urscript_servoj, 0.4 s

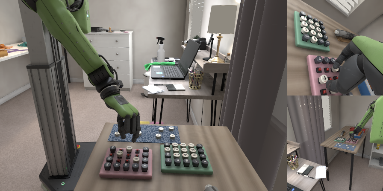R joints -59 92 101 -46 123, 329 -589 73, 1 -22 -98, 72 -68 16, 16, tips 15 25 124, 15 69 125, 7 43 73, -10 40 65. Torso joints 729. Base. Camera 336 -1141 434, 7 93 -37, 100 -7 1
servoj([-1.0323, 1.6120, 1.7548, -0.8067, 2.1496])
rq_move(212)
set_thumb([0.015, 0.025, 0.124])
set_index([0.015, 0.069, 0.125])
set_middle([0.007, 0.043, 0.073])
set_ring([-0.010, 0.040, 0.065])
set_torso([0.729])
set_base([0.000, 0.000, 0.0000])

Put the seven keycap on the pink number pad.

servoj([-0.9392, 1.6597, 1.8555, -0.7706, 2.0011])
set_thumb([0.015, 0.024, 0.124])
set_middle([0.007, 0.044, 0.074])
set_base([0.000, 0.000, 0.0003])
